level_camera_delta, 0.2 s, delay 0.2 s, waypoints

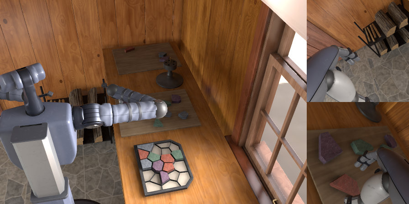R -163 1259 1450, 0 100 0, 68 0 73, 63, tips 15 8 124, 23 85 125, 6 86 126, -10 40 66, -22 39 59. L -651 1198 1342, 0 100 0, 32 0 -95, 85, tips 15 3 125, 24 -97 125, 6 -97 126, -10 -40 66, -21 -39 59. Base. Camera 2143, 0 64 76, 100 0 0

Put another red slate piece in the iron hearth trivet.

R501526499500500500484t500507500i500491500m500490500r500501499l500500500 L500500500500500500501t500501500i500500500m500500500r500500500l501500499 B500500500
